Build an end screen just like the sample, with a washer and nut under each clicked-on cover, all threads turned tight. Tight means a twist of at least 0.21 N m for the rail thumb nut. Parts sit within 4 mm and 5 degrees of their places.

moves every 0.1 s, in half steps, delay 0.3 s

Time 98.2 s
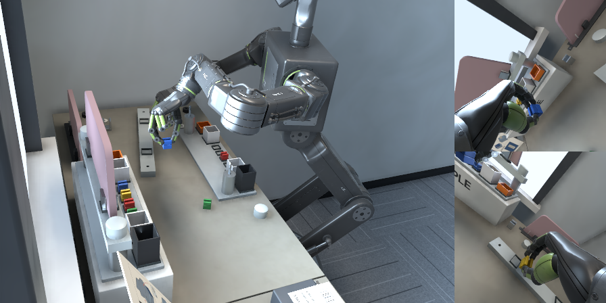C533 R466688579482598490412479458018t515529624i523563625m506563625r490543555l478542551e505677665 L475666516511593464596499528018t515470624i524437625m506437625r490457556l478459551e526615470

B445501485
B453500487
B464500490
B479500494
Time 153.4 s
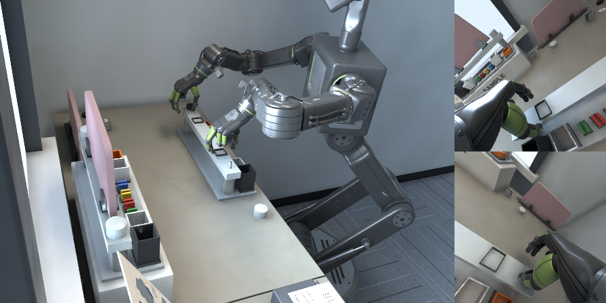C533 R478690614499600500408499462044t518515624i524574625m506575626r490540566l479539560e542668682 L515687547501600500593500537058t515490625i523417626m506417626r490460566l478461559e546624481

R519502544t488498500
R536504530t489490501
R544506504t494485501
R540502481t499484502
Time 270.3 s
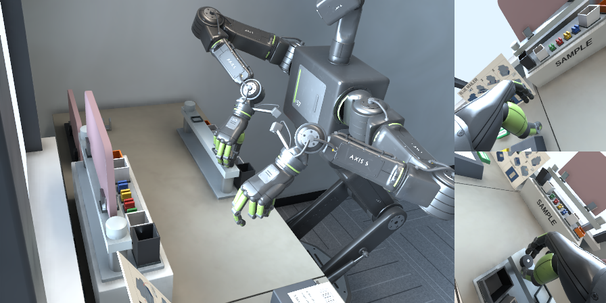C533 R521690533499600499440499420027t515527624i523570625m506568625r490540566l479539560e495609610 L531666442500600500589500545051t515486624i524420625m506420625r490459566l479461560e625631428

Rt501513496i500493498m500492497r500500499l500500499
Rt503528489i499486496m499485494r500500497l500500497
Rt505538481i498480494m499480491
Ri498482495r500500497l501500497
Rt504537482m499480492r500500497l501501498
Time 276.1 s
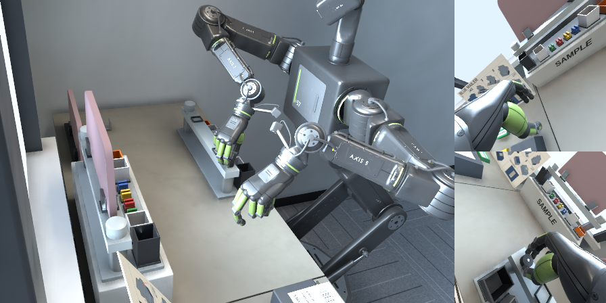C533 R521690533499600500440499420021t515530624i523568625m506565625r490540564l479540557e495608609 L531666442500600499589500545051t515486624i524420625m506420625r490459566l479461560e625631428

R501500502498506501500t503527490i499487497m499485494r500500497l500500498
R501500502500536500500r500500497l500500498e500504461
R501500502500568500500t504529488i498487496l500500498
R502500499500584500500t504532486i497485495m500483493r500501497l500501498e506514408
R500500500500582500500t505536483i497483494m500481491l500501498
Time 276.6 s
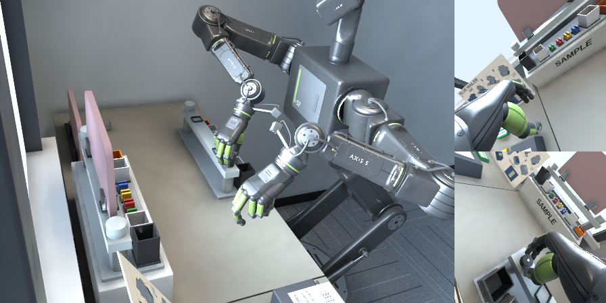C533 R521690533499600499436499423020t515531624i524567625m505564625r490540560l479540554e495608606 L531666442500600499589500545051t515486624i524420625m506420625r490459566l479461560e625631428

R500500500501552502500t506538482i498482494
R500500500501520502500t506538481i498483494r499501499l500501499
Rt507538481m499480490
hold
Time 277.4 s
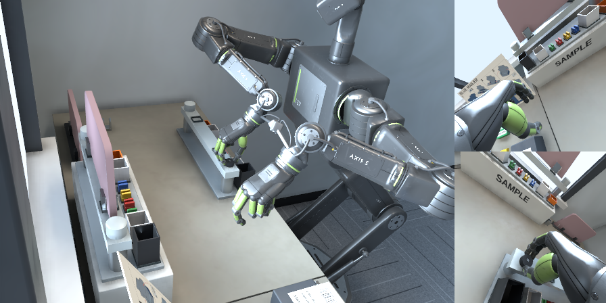C533 R521690533499600500404499473019t514531624i524566625m507564625r490542556l478542551e497612590 L531666442500600499589500545051t515486624i524420625m506420625r490459566l479461560e625631428

R496500498498582501500
R497500499500554500500t509538481
R496500500
hold
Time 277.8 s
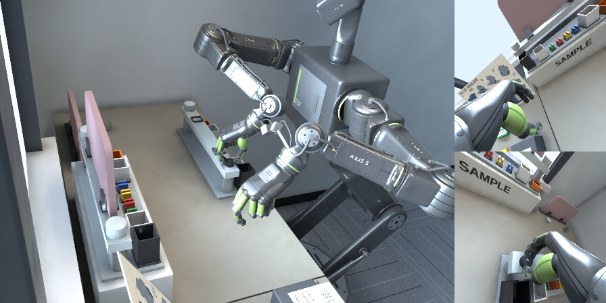C533 R521690533499600500402499522019t513531624i525565625m508564625r490543556l478542551e499617579 L531666442500600499589500545051t515486624i524420625m506420625r490459566l479461560e625631428

hold
Rt508530488i497487496m498484493
R496498500t502511497i499496499m499494498
Rt500499500i500501500m500501500
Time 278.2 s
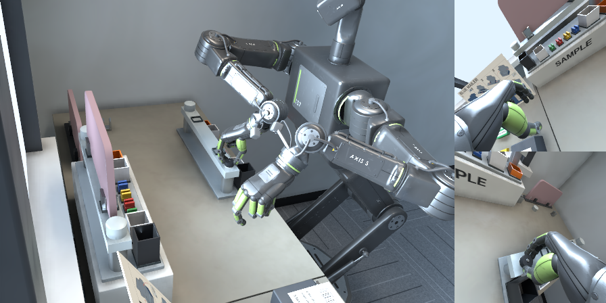C533 R521690533499600501407499537019t513531624i525565625m508564625r490543556l478542551e500618577 L531666442500600499589500545051t515486624i524420625m506420625r490459566l479461560e625631428

R496498500t499497500i500503500m501503500
Rt500496500i500505500m501505500
Rt501492500i500508500m500508500r500498504l500498504
Rt502493500i500504500m499506500r500499503l500499503
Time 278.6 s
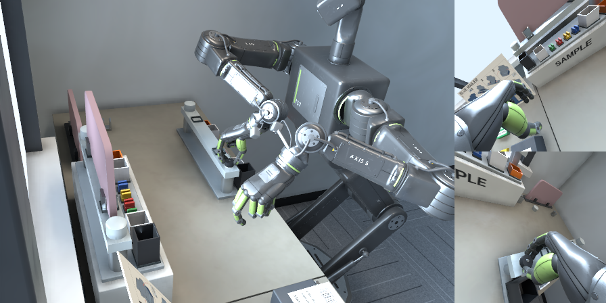C533 R521690532499600501407499537023t513528624i524567625m507565625r490543556l478542551e500618578 L531666442500600499589500545051t515486624i524420625m506420625r490459566l479461560e625631428

Rt502496500i499500500m499503500r500498507l501498506
Rt501500500m499500500r500499504l500500503
Rr500500504l500500503
R501498502498494501500r500500502l500500502
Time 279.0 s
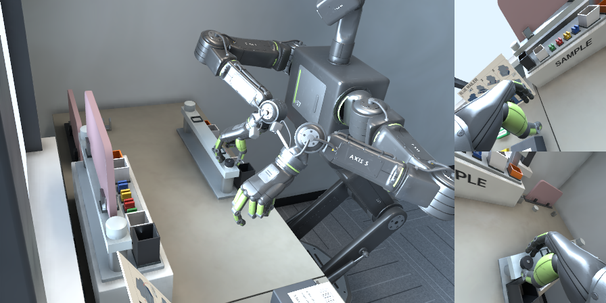C533 R521690532499600500407499537037t514521624i524573625m507573625r490542559l478540554e500618578 L531666442500600499589500545051t515486624i524420625m506420625r490459566l479461560e625631428

R502498503498464501500r500500502e496480516
R502498503500432500500i500501500
R501496506500416500500r500500502l501500501
R501498506500414500500r500499501
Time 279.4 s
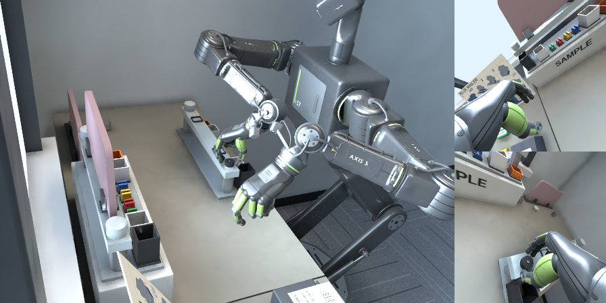C533 R521690532499600500405499532035t515521624i523571625m507572625r490541564l478540558e499616579 L531666442500600499589500545051t515486624i524420625m506420625r490459566l479461560e625631428

R501498506500414500500r500499501e487476573
R502498503500414500500
R502496503500412500500e491482591
R500498504499418498500t500505500i500497500m500495500
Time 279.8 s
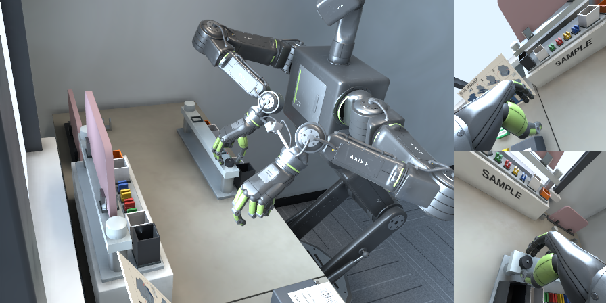C533 R521690533499600500402499480036t515521624i523572625m507572625r490541565l479540559e497613589 L531666442500600499589500545051t515486624i524420625m506420625r490459566l479461560e625631428

R499498503499450498500
R501500502500482500500i500497500m500495500
Rt500504500i500497500m500495500
Ri500496500m500499500
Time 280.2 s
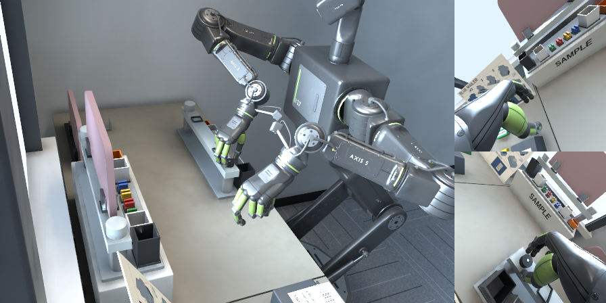C533 R521690533499600500437499422032t515524624i523571625m507570625r490540566l479540559e495609609 L531666442500600499589500545051t515486624i524420625m506420625r490459566l479461560e625631428

Rt500504500m500501500
Rt500499500i500499500
Rt501514496i499494499m499491497r500500499l500500499
Rt503528490i498487496m499484494r500500497l500500497
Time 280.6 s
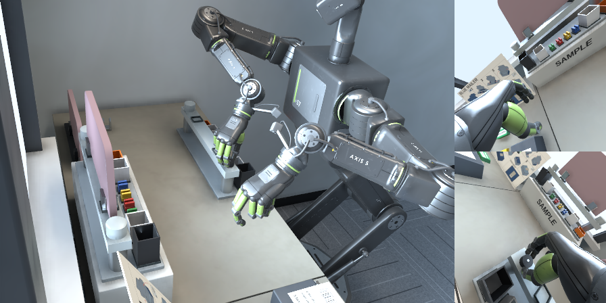C533 R521690533499600500440499420025t515527624i524568625m507567626r490540566l479540559e495609609 L531666442500600500589500545051t515486624i524420625m506420625r490459566l479461560e625631428

Rt503528489i498486496
Rt503528489i498486495m500485494r500500497
Rt503528489r500500497l501501498
Rt503529489i498485496m499484494l501501498
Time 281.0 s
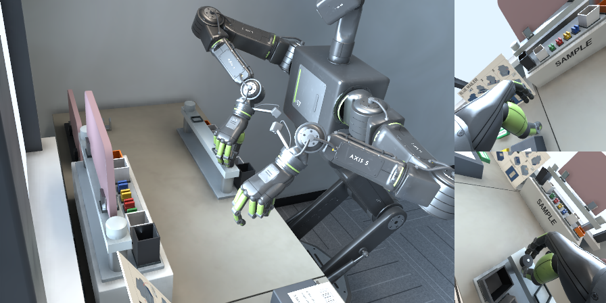C533 R521690533499600500440499420021t515530624i523567625m506565625r490540564l479540557e495609609 L531666442500600499589500545051t515486624i524420625m506420625r490459566l479461560e625631428

Rt503529488r500500497l501501498
R502500503500506500500t503530487i498485495m499484493r500500497l500500498
R501500502500536500500t503531487i498484495m500484493l500500498e500504461
R501500502500570500500r500501498l500500498
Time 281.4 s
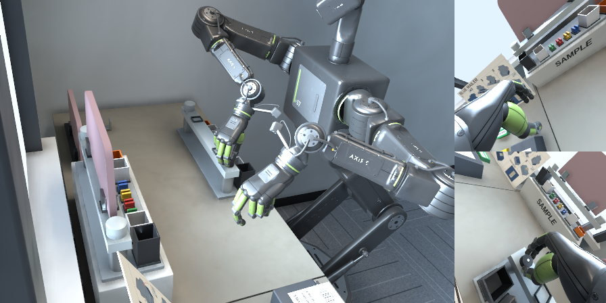C533 R521690533499600500440499420021t515530624i523567625m506565625r490540561l479541555e495609609 L531666442500600499589500545051t515486624i524420625m506420625r490459566l479461560e625631428

R502500499500584500500t504534485i498482494m499483492r500501498e506516408
R502500499498582501500t504538482i498480493m499481491l500501499
R500498500498552501500r499501499l500501499
R498498501500520500500
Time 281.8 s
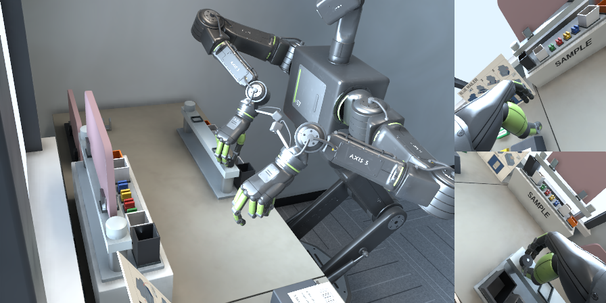C533 R521690533499600500417499445020t515530624i523567625m506564625r490541558l479541552e495611597 L531666442500600499589500545051t515486624i524420625m506420625r490459566l479461560e625631428

Rt506538481r499501499
hold
R500500500500506500500
R497500499500536500500r500502499e507506468
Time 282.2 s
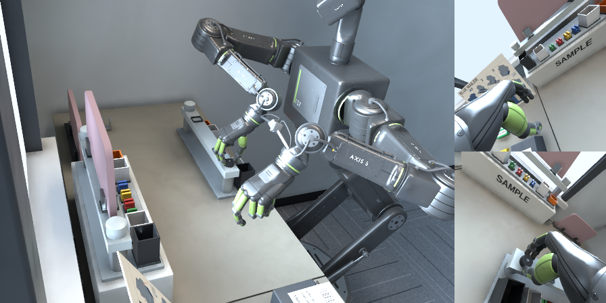C533 R521690533499600500404499473020t514530624i524566625m506564625r490541557l478542551e496613590 L531666442500600499589500545051t515486624i524420625m506420625r490459566l479461560e625631428

R497498499500568500500
R497498499500584500500
R497500499500582500500e518514448
R496498500501554502500
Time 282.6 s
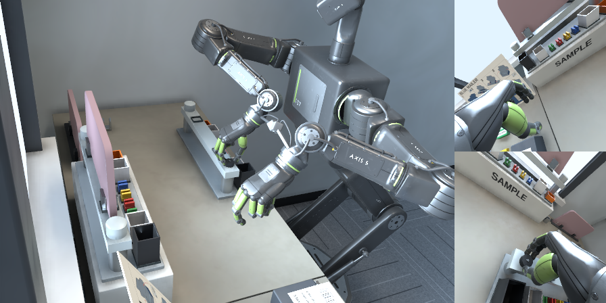C533 R521690533500600500401500484020t514530624i524566625m506564625r490542556l478542551e497614588 L531666442500600499589500545051t515486624i524420625m506420625r490459566l479461560e625631428

hold
R496498500498504501500
hold
Rt506530488i497486495m500486494
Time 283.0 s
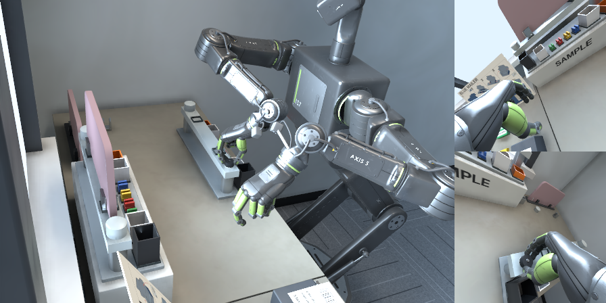C533 R521690532499600501407499536020t513530624i524565625m506564625r490543556l478542551e500617577 L531666442500600499589500545051t515486624i524420625m506420625r490459566l479461560e625631428

Rt502511497i499495498m500495498
Rt500499500i500501500m500501500
Rt500498500i501503500m500503500
R497498502t500496500i500505501m500505500
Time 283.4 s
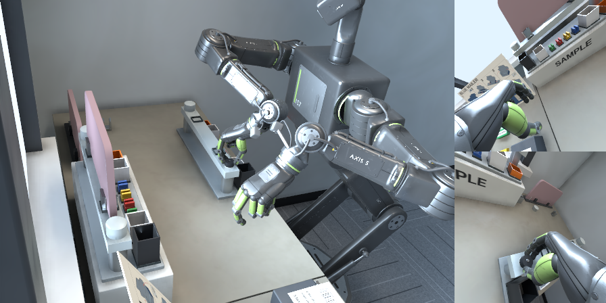C533 R521690532499600500407499537021t513529624i524565625m506564625r490543556l478542551e500617577 L531666442500600499589500545051t515486624i524420625m506420625r490459566l479461560e625631428

Rt501494500i500507500m500508500r500498504l500498504
Rt503494500i499504500m500505500l500499503
Rt503496500m500502500r500498507l501498506
Rt501500500r500500504l501499504
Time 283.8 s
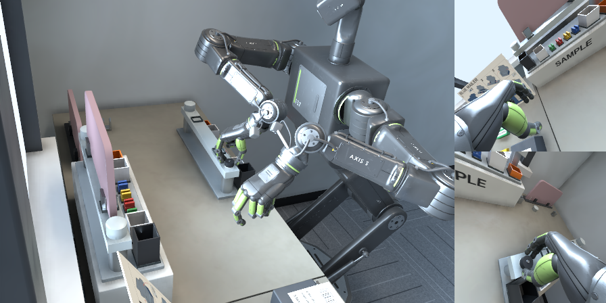C533 R521690532499600500407499537032t512523624i524570625m506570625r490543556l478541552e500617578 L531666442500600499589500545051t515486624i524420625m506420625r490459566l479461560e625631428

Rr500500504l500500503
R502498503500494500500t500502500r500500502l500500502
R502498503500464500500r500500502
R502498503500432500500r500500502e489474537
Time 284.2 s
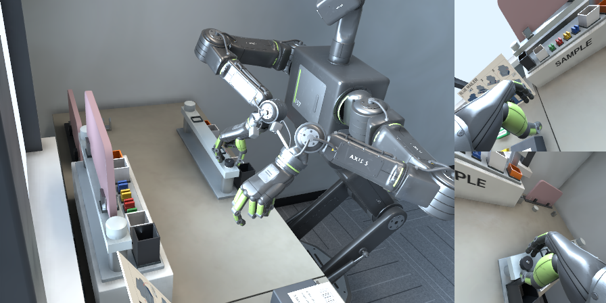C533 R520690532499600500407499537036t515521624i524572625m506572625r490541563l479539557e500617578 L531666442500600499589500545051t515486624i524420625m506420625r490459566l479461560e625631428

R501496506500416500500l501500501
R501496506500414500500r500499501
R502498503500414500500r500499501e486474574
R502498503500412500500
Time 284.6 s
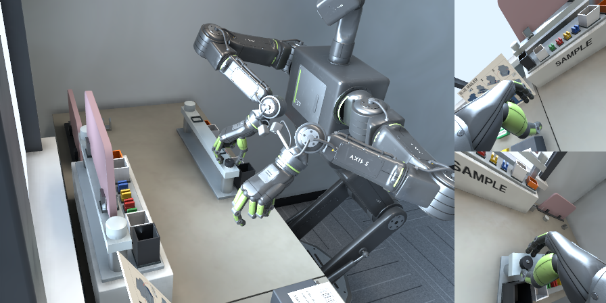C533 R521690533499600500400499496035t515522624i524572625m506572625r490541565l479539559e498613585 L531666442500600499589500545051t515486624i524420625m506420625r490459566l479461560e625631428

R502498503500412500500e491484591
R500498504499420498500t500504500i500496500m500495500
R500498504499450498500
Rt500504500i500496500
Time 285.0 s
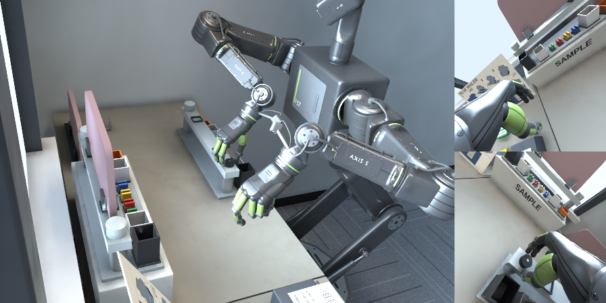C533 R521690533499600500423499436035t515522624i524572625m506572625r490540566l479539559e495608602 L531666442500600500589500545051t515486624i524420625m506420625r490459566l479461560e625631428

Rt500504500i500501500m500495500
R503500501500500500500
Rt500504500m500498500
Rt500504500m500501500
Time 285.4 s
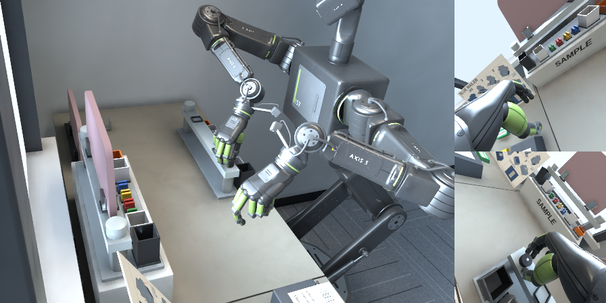C533 R520690533499600500439499420027t515526624i524570625m506567625r490540566l479539559e495608610 L531666442500600499589500545051t515486624i524420625m506420625r490459566l479461560e625631428

hold
Rt500506498i500497499m500495498
Rt502520493i499489498m500487495r500500497l500500498
Rt503527489i498485496m500483493
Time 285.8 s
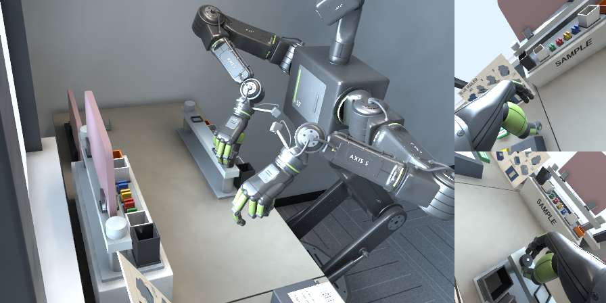C533 R521690533499600500440499420024t515530624i524571625m506566626r490540566l479539559e495608610 L531666442500600499589500545051t515486624i524420625m506420625r490459566l479461560e625631428

Rr500500497l501500497
Rt503528488i498486496m499484493r500500497
Rt503532486i498484496m499482492r500500497l501501498
Rt503530487i498485496r500500497l500500498
Rt503526490i499487497m499485494r500500497l500500498
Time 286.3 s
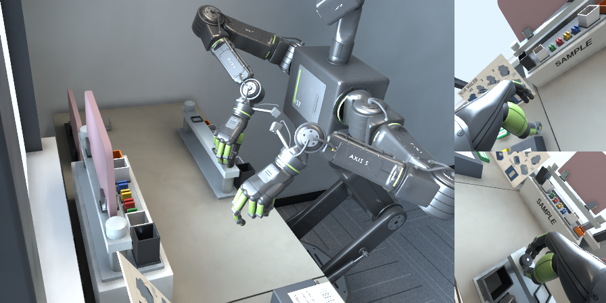C533 R520690533499600500439499420020t515532624i523568625m507565625r490540563l479539557e495608610 L531666442500600499589500545051t515486624i524420625m506420625r490459566l479461560e625631428

R501500502500506500500t503530487i499486496m499483493l500500498
R501500502500536500500t504533485i498483495m499481492r500501497l500501498e500504461
R501500502500568500500t504530487i498486496m500484493l500501498
R500500500500584500500t505533485i497484495m499482492l500501498e506514408
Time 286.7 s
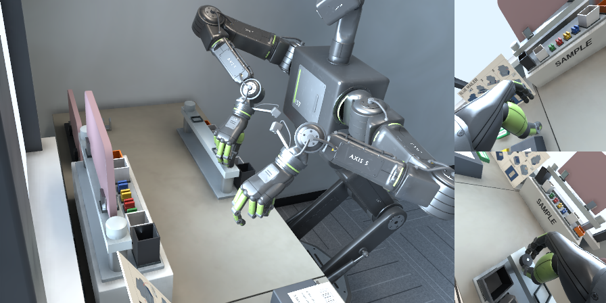C533 R521690533499600500438499421019t515532624i524568625m506564625r490540559l479540554e495608609 L531666442500600499589500545051t515486624i524420625m506420625r490459566l479461560e625631428

R500500500500582500500t507537481i497483494m499480490r500501499
R498500501500552500500l500501499
R498498504500520500500r499501499
R498498504t510537481r499501499
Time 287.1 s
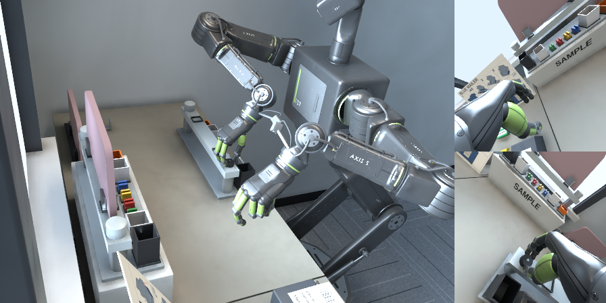C533 R521690533499600500406499465018t512532624i524567625m505564625r490541557l478541552e496611593 L531666442500600499589500545051t515486624i524420625m506420625r490459566l479461560e625631428

hold
R498498501501508502500
R497500502500538500500e508506467
R496498500500570500500t511537481r500501499
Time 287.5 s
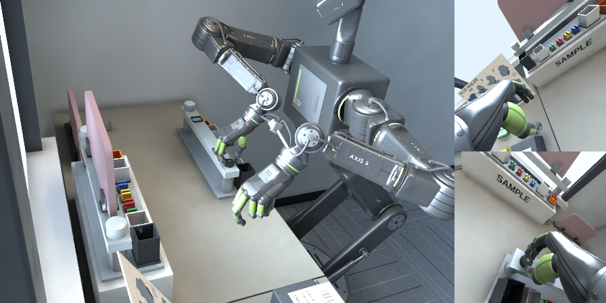C533 R521690533500600499404499473018t511532623i524566625m506564625r490542556l478542551e496612590 L531666442500600499589500545051t515486624i524420625m506420625r490459566l479461560e625631428

R496498500500584500500
R494498501500582500500
R494498501500554500500t513538481
R495498503
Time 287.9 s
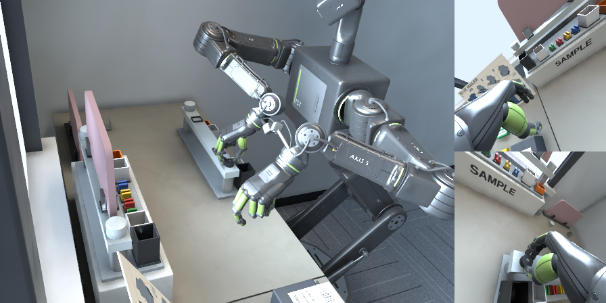C533 R521690532499600500401499514018t510532623i524566624m506564625r490543556l478542551e499615581 L531666442500600499589500545051t515486624i524420625m506420625r490459566l479461560e625631428

Rt517538481i498487496
hold
R496498505500508500500t518538480
R495498503500532500500e501522490
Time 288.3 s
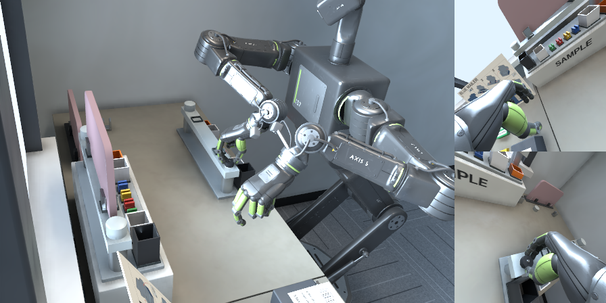C533 R521690532500600500407500536017t508532623i524564624m507564625r490543556l478542551e499618578 L531666442500600499589500545051t515486624i524420625m506420625r490459566l479461560e625631428

R494498501501554502500e497558488
R494498501501544502500t518539480i497486495m498479490
hold
R495498503t520539479
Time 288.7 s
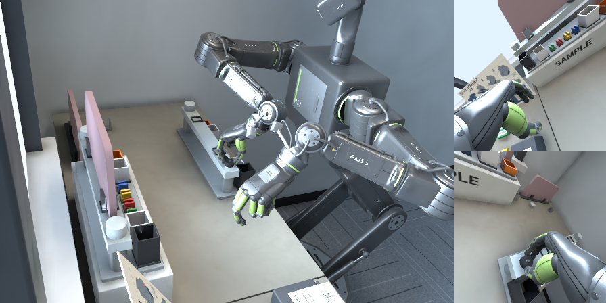C533 R521690532500600500415500553017t509532623i525564624m507564625r490543556l478542551e499624577 L531666442500600499589500545051t515486624i524420625m506420625r490459566l479461560e625631428

hold
Rt516530487i497489496m502488494
Rt505510498i498496499m501498499
Rt498498500i499500500m500504501
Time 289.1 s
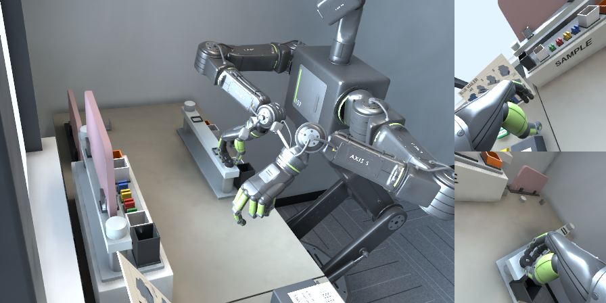C533 R522690533500600501420499559015t510532623i525565624m503560624r490543556l478542551e499626576 L531666442500600499589500545051t515486624i524420625m506420625r490459566l479461560e625631428

Rt499496500i500502500m499505501
Rt500495500i500505500m499507501
Rt504489500i500510500m501513500r500498504l500498504
Rt507489501i499506501m503509500r500499503l500499503
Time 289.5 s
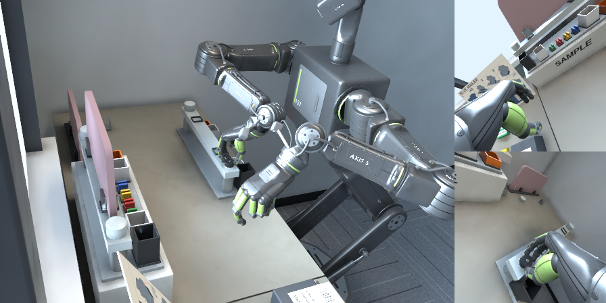C533 R521690533500600501420499560019t508530624i525566625m503561624r490543556l478542551e499626576 L531666442500600499589500545051t515486624i524420625m506420625r490459566l479461560e625631428

Rt508492501i499502501m503505500r500498507l501498506
R502494503t504499500m502500500r500499504l501500503
R501472502t501502500m501500500l500500503e501476502
R491450505t500497500i500506500m501506500r500500502l500500502e503436510
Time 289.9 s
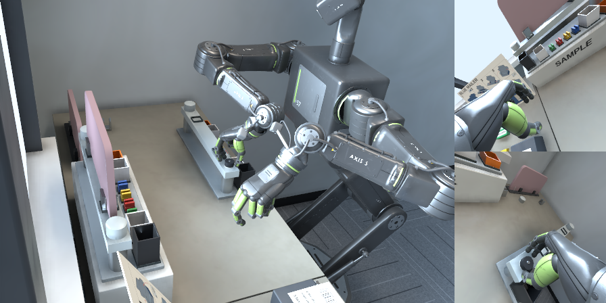C533 R520690532499600501420499560041t514517624i524574625m505574625r490541560l478540555e499626576 L531666442500600499589500545051t515486624i524420625m506420625r490459566l479461560e625631428

R455452518500498500500t500495500i500507500m501507500r500500502e500412535
R416468531500494500500r500500502e496412563
R392492538499492498500t500498500r500500502l501500501e488450577
R385514541499490498500r500500502e481490578
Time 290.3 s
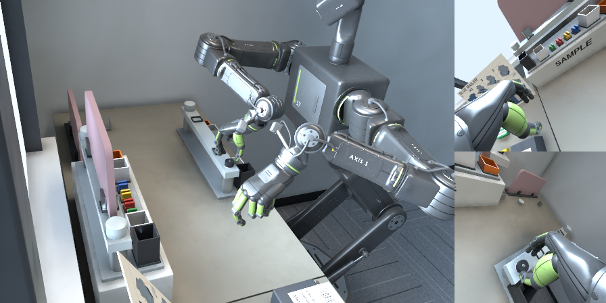C533 R516683533499600500420499560047t515516624i524577626m506578625r490540564l478540558e499615580 L531666442500600500589500545051t515486624i524420625m506420625r490459566l479461560e625631428

R383524542500490500500
R385528541499490503500
R385528541499492503500l500499501
R384528539498492501500
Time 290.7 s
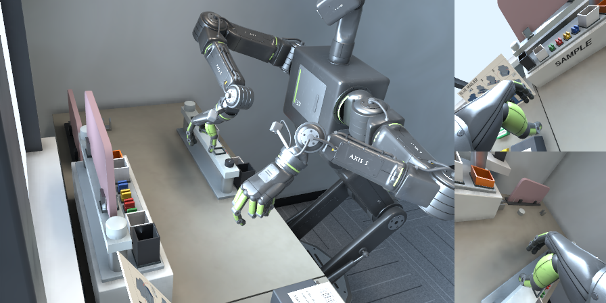C533 R492684542500600500416500554051t515514624i524580626m506580625r490540566l479540559e496609597 L531666442500600499589500545051t515486624i524420625m506420625r490459566l479461560e625631428

R384528539498490501500
R383528542501490502500
R383530542501492502500
R384530539499492503500
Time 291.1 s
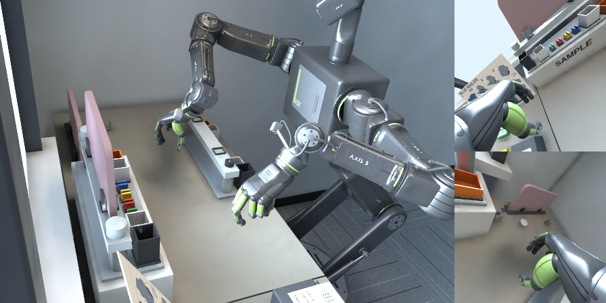C533 R466690550500600500413500548051t515514624i524580626m506580625r490540566l479539560e493615609 L531666442500600499589500545051t515486624i524420625m506420625r490459566l479461560e625631428

R386532540498490501500e495530508
R388532539498490501500
R404532534499492503500
R425536526499494503500
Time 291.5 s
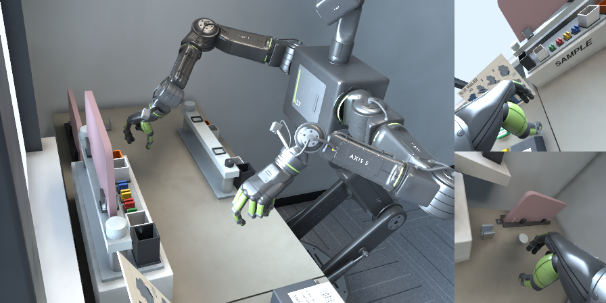C533 R441697558500600500409500542051t515514624i524580626m506580625r490540566l479539560e493621614 L531666442500600499589500545051t515486624i524420625m506420625r490459566l479461560e625631428

R451540515
R470540508
R486528504
hold
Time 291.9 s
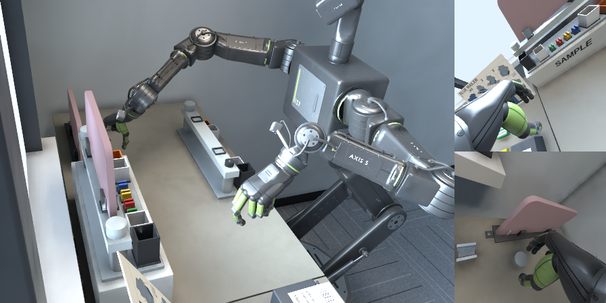C533 R424705564500600500408500538051t515514624i524580626m506580625r490540566l479539560e492629612 L531666442500600499589500545051t515486624i524420625m506420625r490459566l479461560e625631428

R502502499
hold
hold
hold
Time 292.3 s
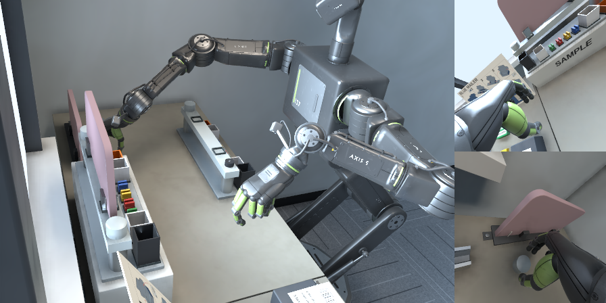C533 R422709565500600500408500538051t515514624i524580626m506580625r490540566l479539560e492632610 L531666442500600499589500545051t515486624i524420625m506420625r490459566l479461560e625631429

R501510502500498500500
R502522503t500505500i500495500m500495500
R502530503
R501528502t500505500i500495500m500495500
R501516502t500504500i500494500m500495500
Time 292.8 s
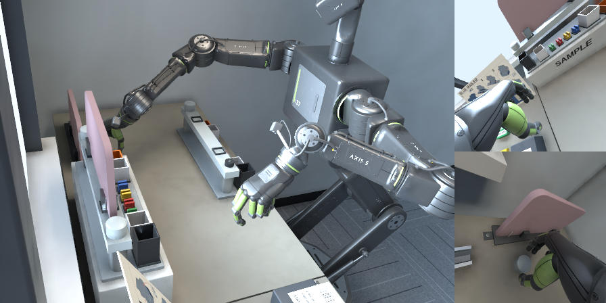C533 R422711564500600500407500538051t515514624i524580626m506580625r490540566l479539560e492634610 L531666442500600499589500545051t515486624i524420625m506420625r490459566l479461560e625631428

Rt500504500i500494500m500495500
R501500502i500494500m500495500
Rt500501500i500499500m500499500
Rt501512498i499495499m500496499r500500498l500501498
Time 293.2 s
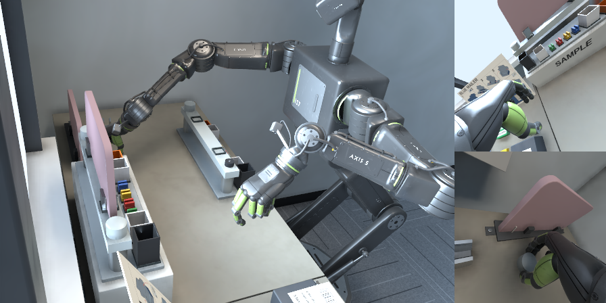C533 R422716564500600500407500538039t515519624i524572626m506574625r490540566l479539560e492636609 L531666442500600499589500545051t515486624i524420625m506420625r490459566l479461560e625631428

Rt502523494i498490497m500491497r500500497l501500497
Rt502529491i498486496m499487495l501500497
Rt502527492r500500497l501501497
Rt502528492i498484496m500486495r500500497l501501497
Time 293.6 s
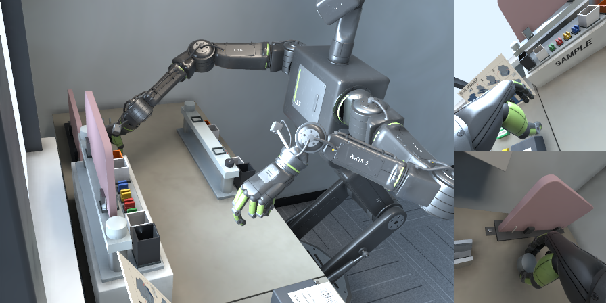C533 R422716564500600500407500538036t515520624i524570626m506572625r490540565l478539559e492637609 L531666442500600499589500545051t515486624i524420625m506420625r490459566l479461560e625631428

hold
R502494503r500500497l500500498e500494500
R510474501e498476504
R523448496i498485496r500501497l500500498
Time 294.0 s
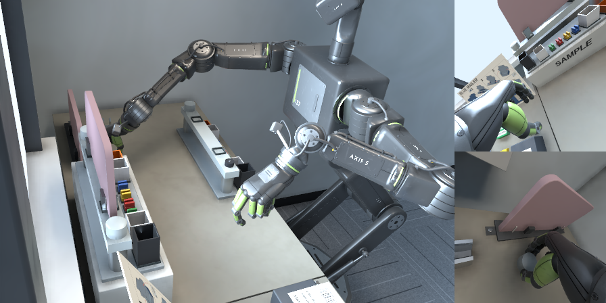C533 R422716564499600500407499538034t515522624i524570625m506571625r490540561l479540555e492637609 L531666442500600499589500545051t515486624i524420625m506420625r490459566l479461560e625631428

R555436483
R589438473
R610446465r500501498l500501499e504452519
R617454463e505454504
